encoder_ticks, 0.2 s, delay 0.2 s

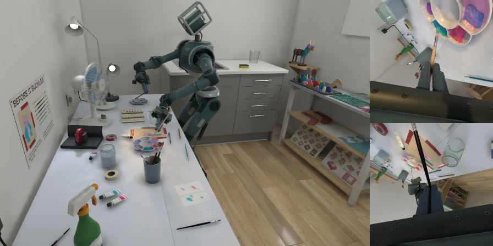R joints 71 -12 -74 57 -83 56 -88, 449 275 205, -14 76 -63, -63 -56 -53, 3. L joints 30 82 -59 94 11 -69 -28, 422 665 112, 34 81 -47, -82 2 -57, 7. Torso joints 369. Base. Camera 572 1831 685, -23 -88 -42, -97 23 3
2859,1913,1211,2697,1099,2687,1048,3,2385,2976,1376,3115,2170,1266,1733,7,369,0,0,2048

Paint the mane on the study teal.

2861,1913,1212,2698,1099,2688,1050,0,2429,2937,1319,3004,2157,1342,1734,0,367,0,0,2048
